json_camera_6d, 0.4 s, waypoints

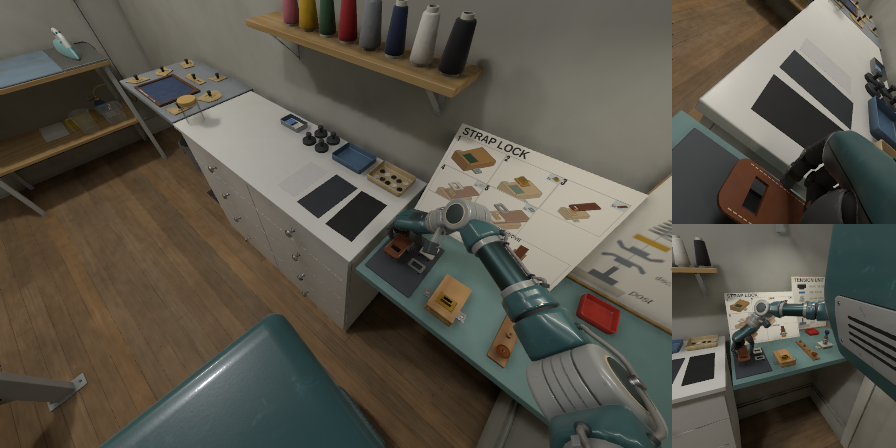R 187 52 730, -1 59 81, -74 -54 39, 28, tips 15 17 124, 15 76 125, 6 44 64, -10 41 57, -21 40 52. Base. Camera 656, 0 -61 -79
{"arm": {"position": [0.187, 0.052, 0.730], "rotation": [-0.668, 0.596, -0.445, -0.744, -0.543, 0.390], "gripper": 0.028, "thumb": [0.015, 0.017, 0.124], "index": [0.015, 0.076, 0.125], "middle": [0.006, 0.044, 0.064], "ring": [-0.010, 0.041, 0.057], "little": [-0.021, 0.040, 0.052]}, "base": [0.000, 0.000, 0.000]}

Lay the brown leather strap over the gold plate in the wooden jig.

{"arm": {"position": [0.234, 0.093, 0.680], "rotation": [-0.667, 0.638, -0.385, -0.745, -0.555, 0.370], "gripper": 0.013, "thumb": [0.017, 0.037, 0.120], "index": [0.017, 0.058, 0.121], "middle": [0.006, 0.045, 0.063], "ring": [-0.010, 0.044, 0.055], "little": [-0.022, 0.042, 0.050]}, "base": [0.000, 0.000, 0.000]}
